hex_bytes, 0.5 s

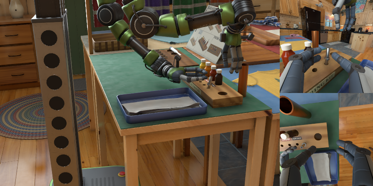R 337 422 1345, 0 100 0, 23 0 -97, 53, tips 0 -35 145, 12 34 147, -12 34 146. L 252 501 1468, 89 -1 -45, -45 3 -89, 26, tips 0 22 145, 12 -21 146, -12 -21 147. Base. Camera 1389, -1 36 93, 100 3 0

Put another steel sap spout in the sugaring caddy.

7FB7FD7FC80080080093D80080080080080080080080080098B5804FF90F553766CA2800800800800800800800800800800800800
